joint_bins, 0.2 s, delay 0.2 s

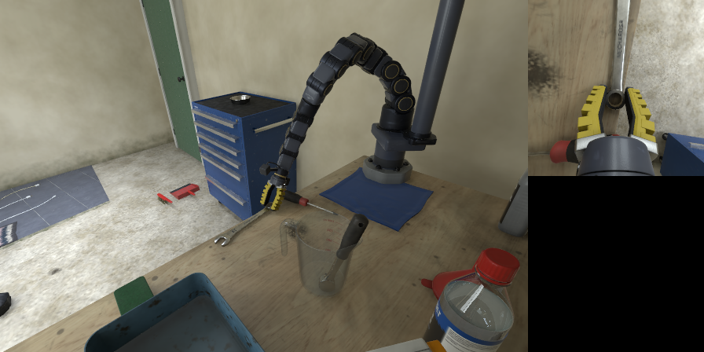R joints -3 19 -28 27 -34 -12 -135, 420 223 21, 35 42 -84, 78 -63 1, 24. Camera 342 891 496, 12 -87 -49, -99 -10 -6

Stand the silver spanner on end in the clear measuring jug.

125 127 129 129 124 128 131 47
